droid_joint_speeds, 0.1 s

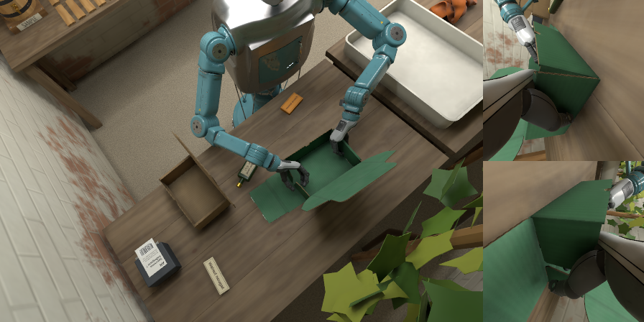R joints 39 35 -25 100 60 -54 -85, 623 -205 819, 76 -5 -64, 0 100 -7, 30, tips 15 24 124, 21 69 125, 4 69 125. L joints 76 32 -81 99 45 -42 -15, 586 33 804, 54 3 -84, -15 99 -6, 6, tips 12 -36 124, 21 -56 124, 4 -58 124. Torso joints 212. Base. Camera 855 -440 1927, -36 8 -93, 48 87 -11

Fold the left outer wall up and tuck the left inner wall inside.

[0.00, 0.00, 0.00, 0.00, 0.00, 0.00, 0.00, 0.69, 0.000, 0.000, 0.000, 0.000, 0.000, 0.000, 0.000, -0.011, 0.000, 0.00, 0.00, 0.00, 0.00, 0.00, 0.00, 0.00, 1.00, 0.000, 0.000, 0.000, 0.000, 0.000, 0.000, 0.000, 0.016, 0.002, 0.000, 0.000, 0.000, 0.00]
